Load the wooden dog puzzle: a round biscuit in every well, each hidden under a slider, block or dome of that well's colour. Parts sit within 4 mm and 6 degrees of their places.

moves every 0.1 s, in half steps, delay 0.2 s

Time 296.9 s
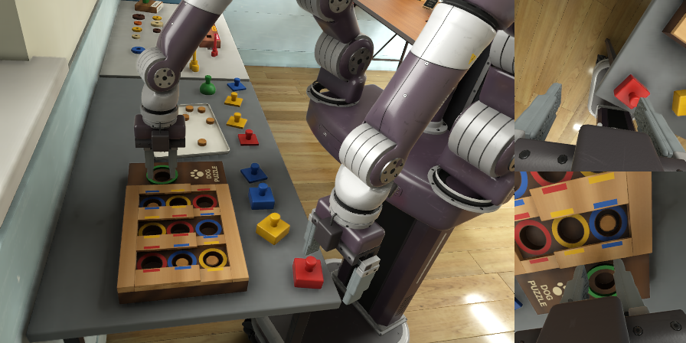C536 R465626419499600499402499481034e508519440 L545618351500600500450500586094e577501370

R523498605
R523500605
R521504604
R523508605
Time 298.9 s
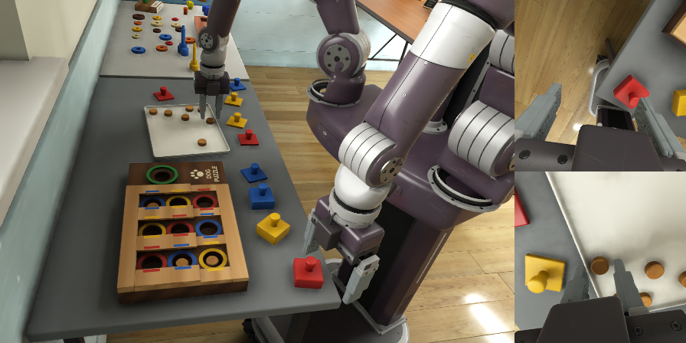C536 R483639506500600500402500480034e509519493 L545618351500600500450500586094e576502370

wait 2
R503506499
R503514499
R503512499
R503508499
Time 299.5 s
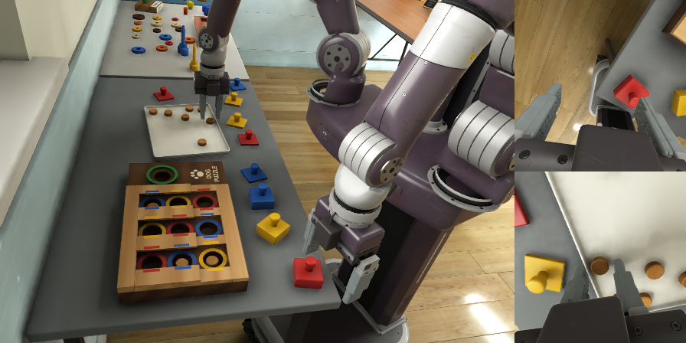C536 R483640506500600500402500480034e509519493 L545618351500600500450500586094e576502370

hold
hold
hold
R503498499500500500486
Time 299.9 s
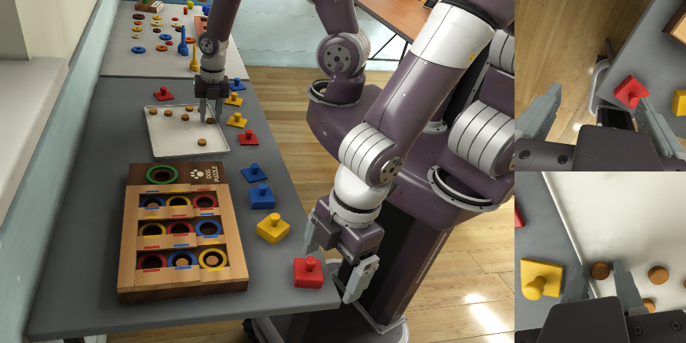C536 R483642506500600500402500480034e508521494 L545618351500600500450500586094e576502370

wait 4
R503498499500500500496
hold
hold
R501492498
R502482497 L502500501
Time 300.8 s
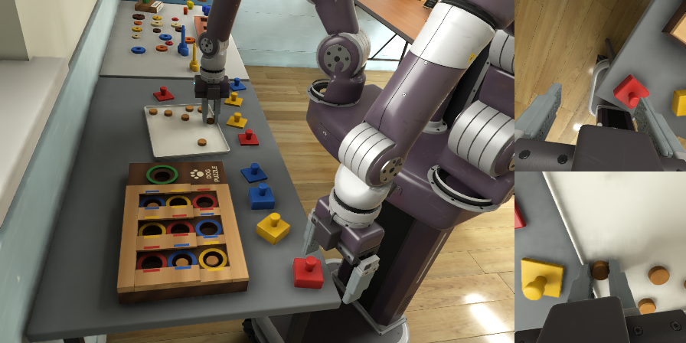C536 R483642506500600500402500480023e508521494 L545618351500600500450500586094e576502370

R501462487 L501502503502502501500
R500444472 L502502504502504501500
R496436450 L502502505500506500500
R496440426 L501504510500510500500
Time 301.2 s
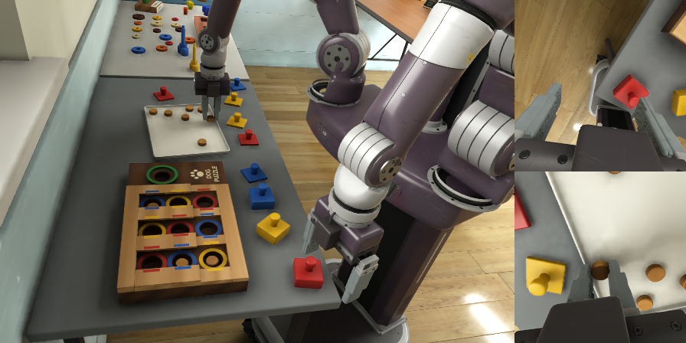C536 R483638505500600500402500480023e510518492 L544618352500600500450500587094e576502370

R495460407 L499506513500512500500
R493480395 L499508518500512500460
R491492389 L498508520500514500460
R492498388 L500508521500516500461
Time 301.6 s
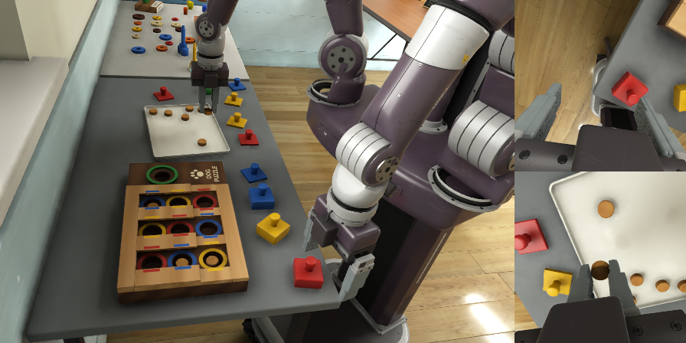C536 R482626490500600501402500480023e515509481 L544619354500600500456500590094e575502370

R493498386 L500508521502516501500
R493498386 L500510521502516501500
R494498389 L500510521500516500500
R494500389 L500510521500516500500
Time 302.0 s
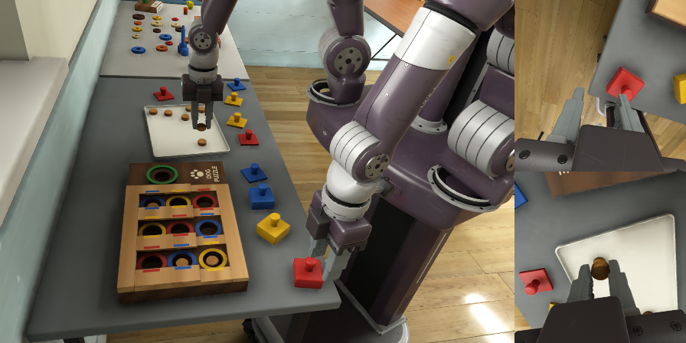C536 R480626466500600501402500480023e514508467 L544621358500600500467500594040e574503372

R492500388 L500510521502516501500
R492500388497500501500 L500510521502516501500
R491500387 L500508521500516500500
R492500388 L497508521500516500500
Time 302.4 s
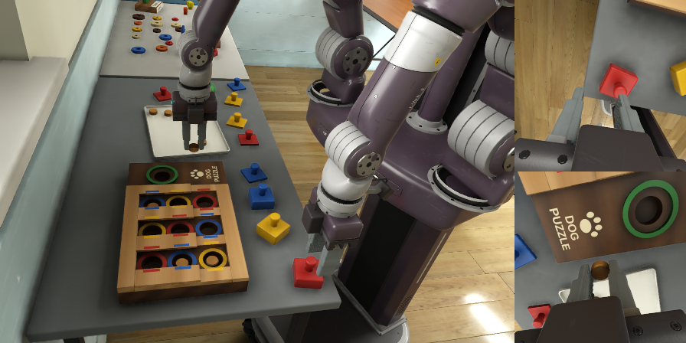C536 R478625442500600501402500480023e514510453 L543624362500600500479500598040e571504374

R495502396 L498510520500516500500
R495506407 L499510518502514501500
R494518430 L500508516502512501500
R497530452 L501508514500510500500
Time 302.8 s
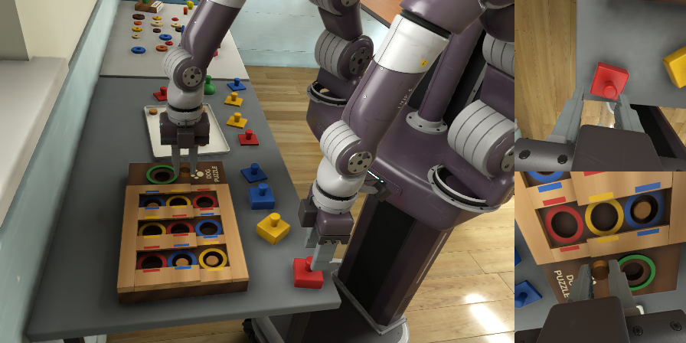C536 R476626418500600500402500480023e513514440 L542626367501600500491500600040e569505376

R499538474 L500508512500508500500
R500536491499502502500 L501504507
R501524498 L500502504499502502500
R503512499
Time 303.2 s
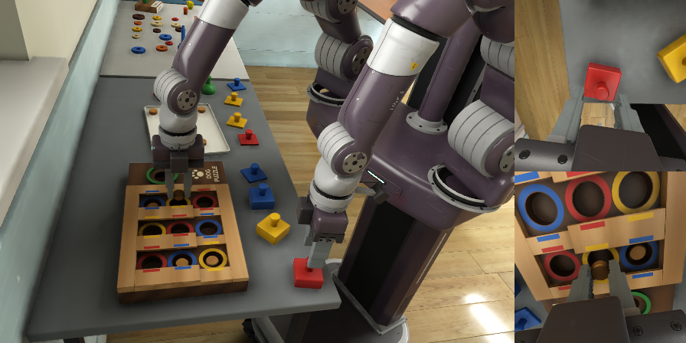C536 R475631406500600500402500480023e511521433 L542628370501600500499500600040e567507377

R503506499
R500504500500500500510
R500502500500500500505
hold
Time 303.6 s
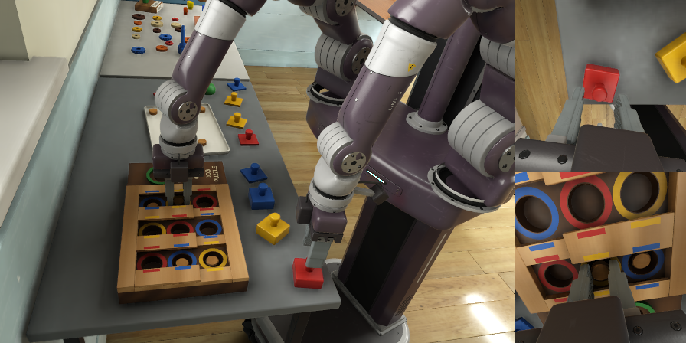C536 R475636406499600499402499481023e510524432 L542629370500600500499500600040e567507377

hold
hold
hold
R501484503
R501470507
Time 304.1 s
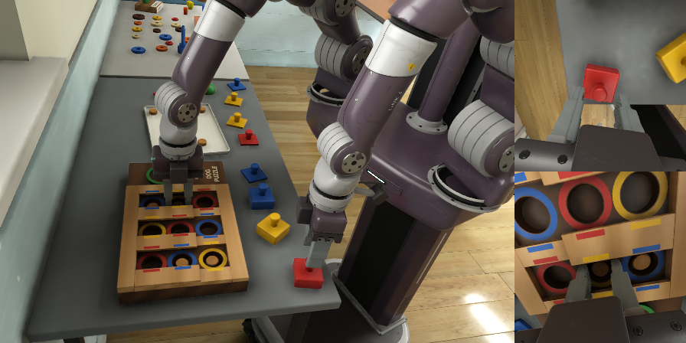C536 R475636406499600500402499481028e510524431 L542629370500600500499500600040e567507377

R500460525
R497458546
R493472574
R491490596500500500506
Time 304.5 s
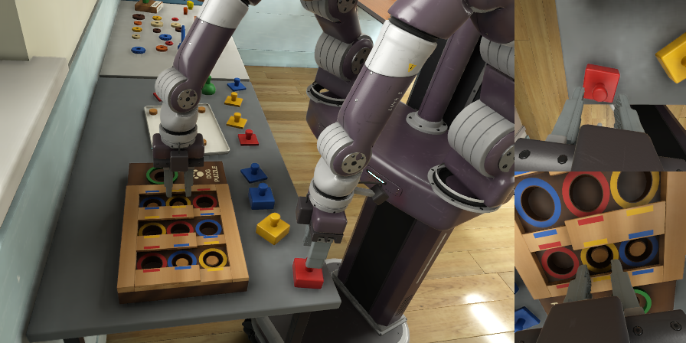C536 R475630410499600499402499480028e511520434 L542629370500600500499500600040e567507377

R490498607
R491502610
R490506611
R490510611
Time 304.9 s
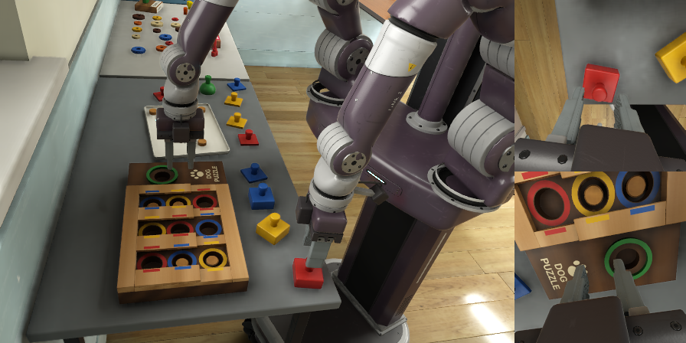C536 R472627430499600499402499480034e511515446 L542629370500600500499500600040e567507377

R490514611
R490518611503500499500
R490520611
R490518611
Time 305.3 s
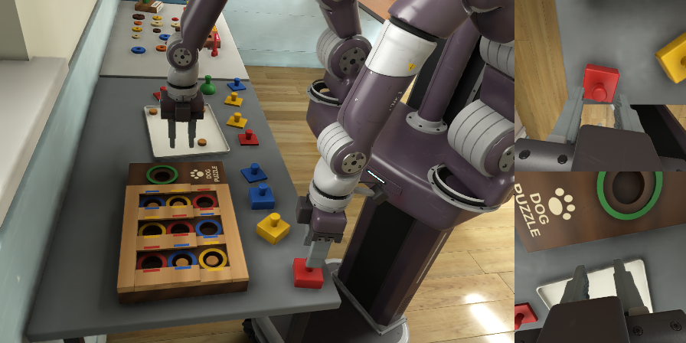C536 R470630455499600499402499480034e508514459 L542629370500600500499500600040e567507377

R491518610
R491520610
R490520611
R491518610
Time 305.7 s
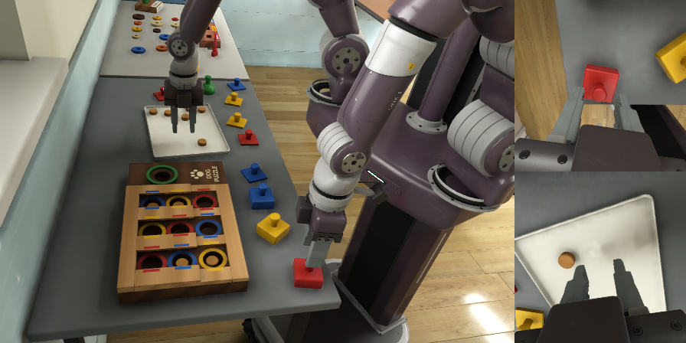C536 R468635479500600499402500480034e504518473 L542629370500600500499500600040e567507377

R491514601
R492510587
R494504559
R498502531
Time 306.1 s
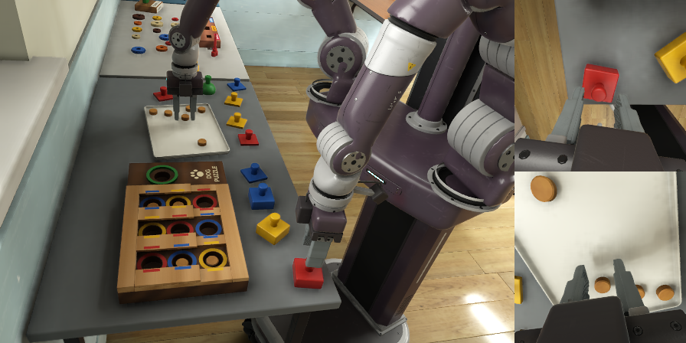C536 R465638501500600499402500481034e502523487 L542629370500600500499500600040e567507377

R500500512
R502498504500500500500
hold
hold
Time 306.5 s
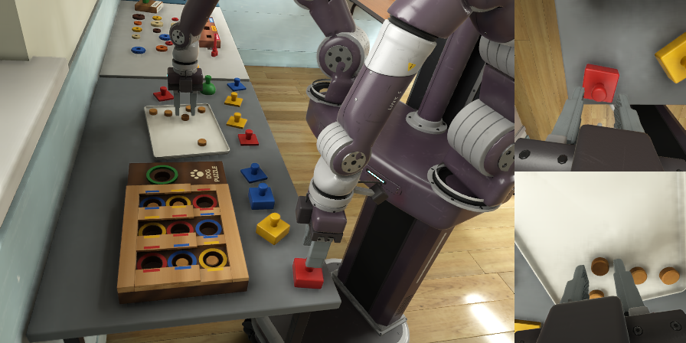C536 R464639508500600500402500480034e502525492 L542629370500600500499500600040e567507377

R503506499
R503514499
R502514501
R500508500
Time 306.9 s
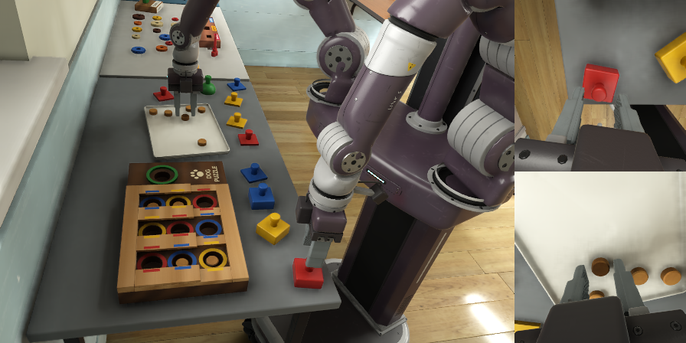C536 R465640508500600500402500480034e502526493 L542629370500600500499500600040e567507377

hold
hold
R503498499500500500486
hold
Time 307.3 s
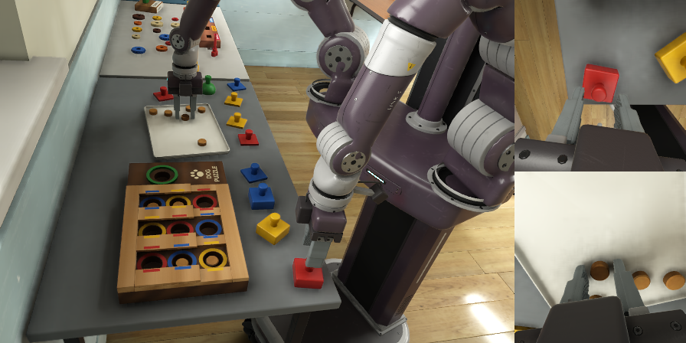C536 R464642508500600500402500480034e500527493 L542629370500600500499500600040e567507377

hold
hold
R503498499500500500496
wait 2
R503492499
R502482497
R505462487
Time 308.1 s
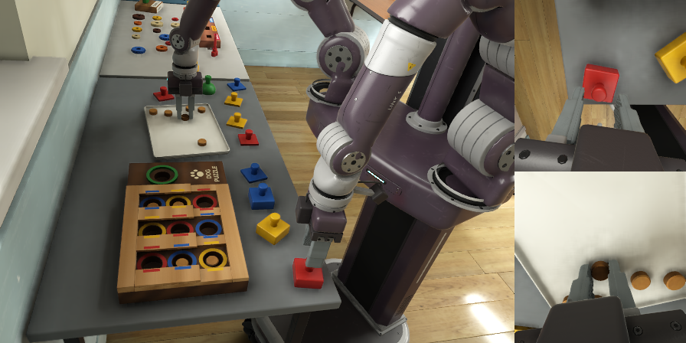C536 R465642508500600500402500480023e500527493 L542629370500600500499500600040e567507377

R509444473
R515436449
R521440427500498500500
R525458406
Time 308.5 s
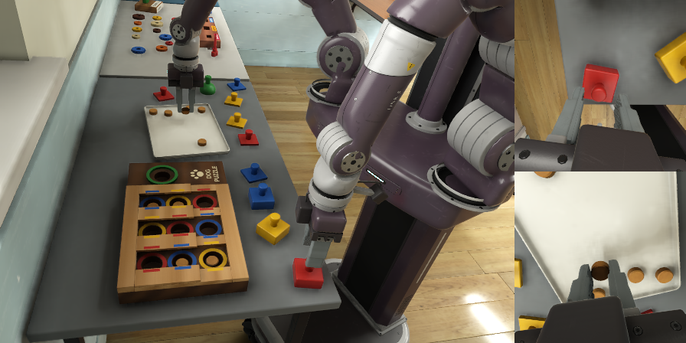C536 R466633503500600500402500480023e504522490 L542629370500600500499500600040e567507377

R528478394
R529492392
R530496391
R531498389
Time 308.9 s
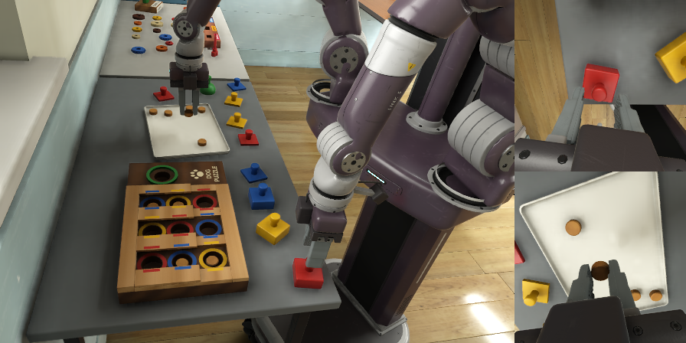C536 R470626483499600501402500480023e510512478 L542629370500600500499500600040e567507377

R531498389
R531498389
R529498388
R528500390
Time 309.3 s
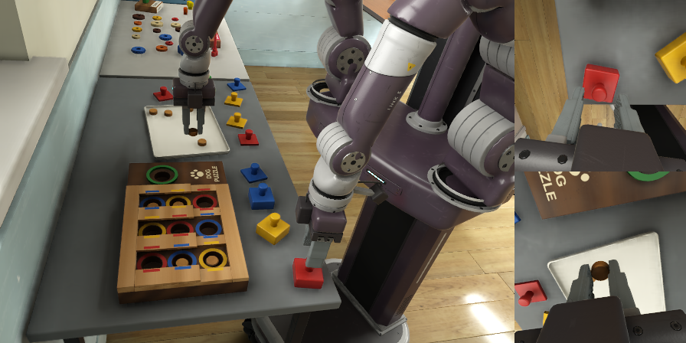C536 R476626459499600501402500480023e513510465 L542629370500600500499500600040e567507377

R530500391
R531500389
R530500391
R526502397
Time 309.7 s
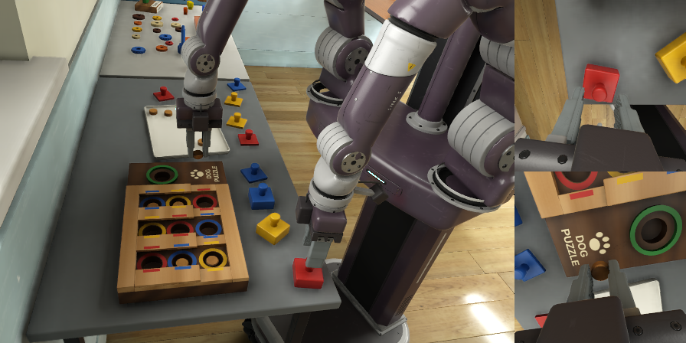C536 R482626435499600500402500480023e516510451 L542629370500600500499500600040e567507377

R523506407497500501500
R519518430
R513528452
R508534474
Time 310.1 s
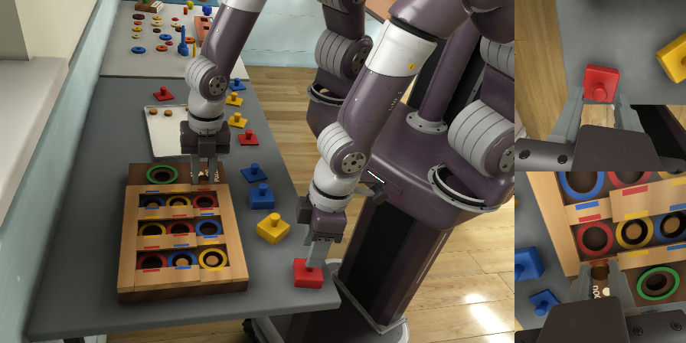C536 R487627414499600500402499480023e519512439 L542629370500600500499500600040e567507377

R503536490500502500500
R501524498
R502512501
R502506501
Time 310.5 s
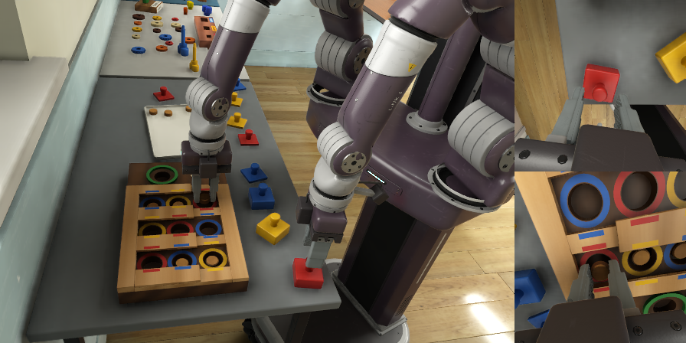C536 R488634409500600500402500480023e517518433 L542629370500600500499500600040e567507377

R502504501500500500510
R502502501500500500505
hold
hold
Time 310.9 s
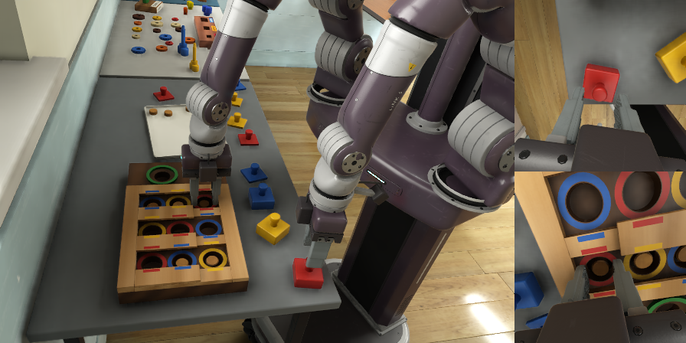C536 R488636409500600500402500480033e516519432 L542629370500600500499500600040e567507377

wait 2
R502494501
R502488501
R500478500
R501470503
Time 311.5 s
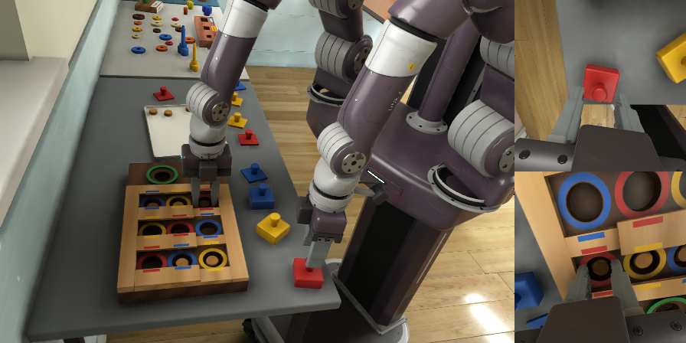C536 R489635409499600500402499480028e516519432 L542629370500600500499500600040e567507377

R503470515
R504476534
R506486566
R508494594500500500512
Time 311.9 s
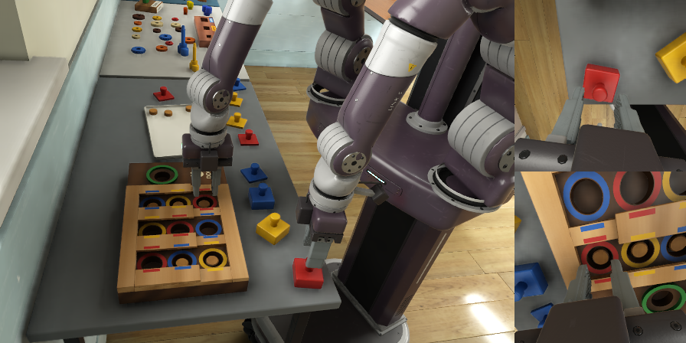C536 R489630411499600500402499480028e519515434 L542629370500600500499500600040e567507377

R510498609
R510498612
R510498612
R509498611503502499500
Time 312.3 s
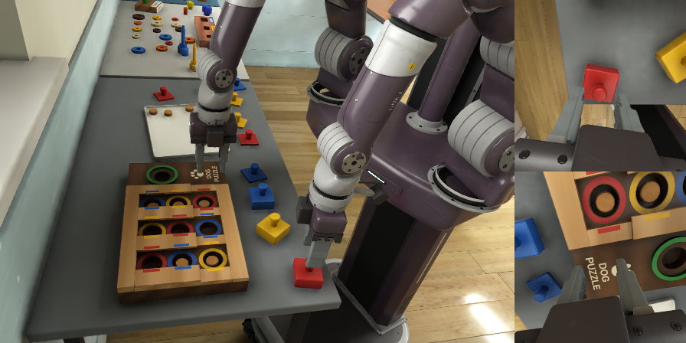C536 R490629431499600499402499480040e519510445 L542629370500600500499500600040e567507377

R509498611
R509500611502502501500
R510500612
R510498612
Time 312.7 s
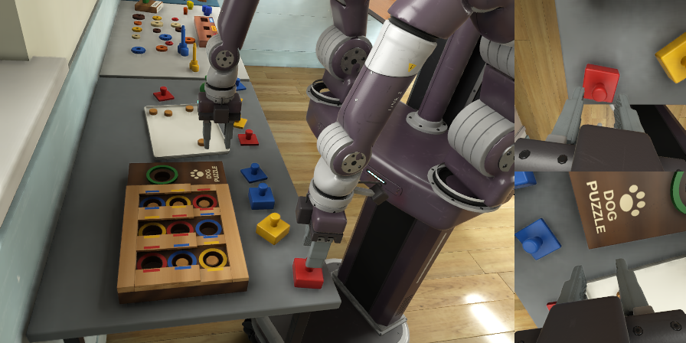C536 R492629455499600499402499481040e519508459 L542629370500600500499500600040e567507377

R510498612
R509500613503502499500
R508500612
R508498612
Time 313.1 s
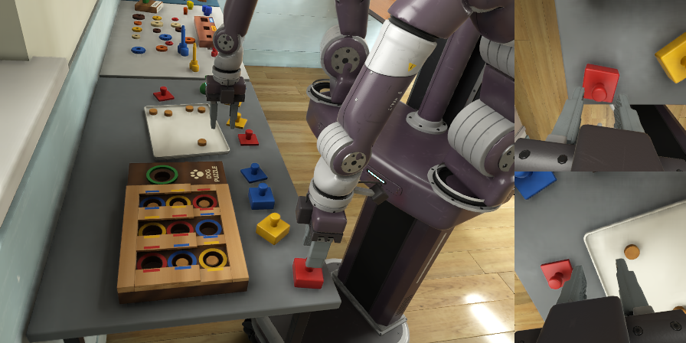C536 R494629480499600499402499482040e519507474 L542629370500600500499500600040e567507377

R510498612
R510500612
R508500612503502499500
R508498612
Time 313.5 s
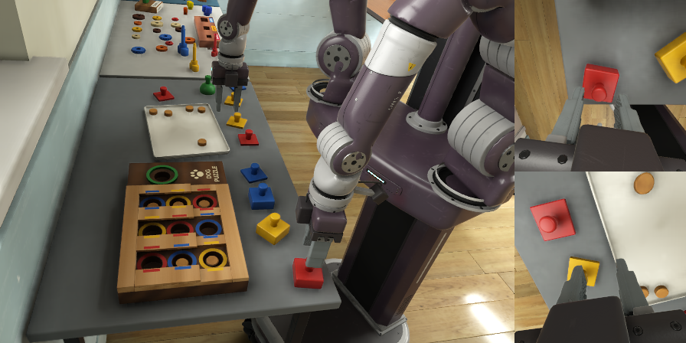C536 R495629504499600499402499483040e521508488 L542629370500600500499500600040e567507377

R509500611
R508502612
R508508612
R508512612502502501500
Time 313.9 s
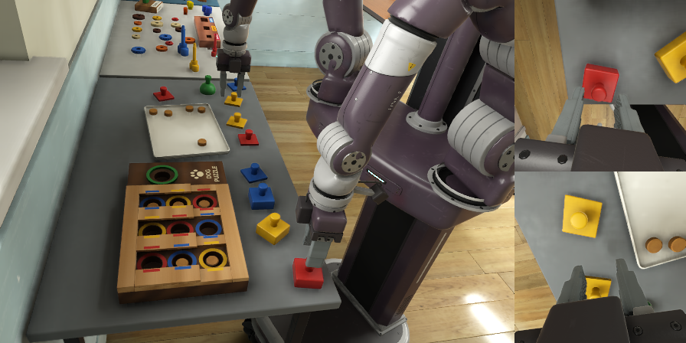C536 R497629528500600499401500484040e523512502 L542629370500600500499500600040e567507377

R509516611
R509516611
R509516611
R509512606
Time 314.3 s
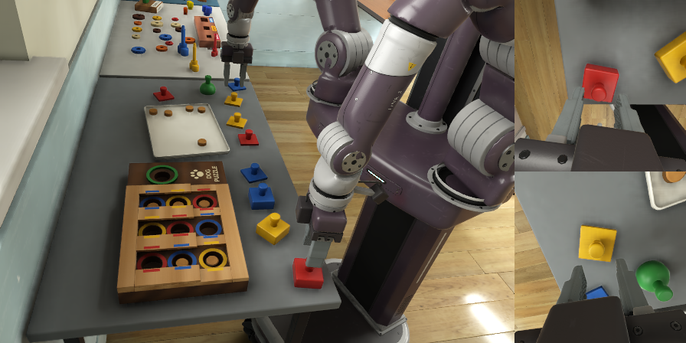C536 R499632552500600499401499484040e524520516 L542629370500600500499500600040e567507377

R506508579503502499500
R505504549
R503500523
hold
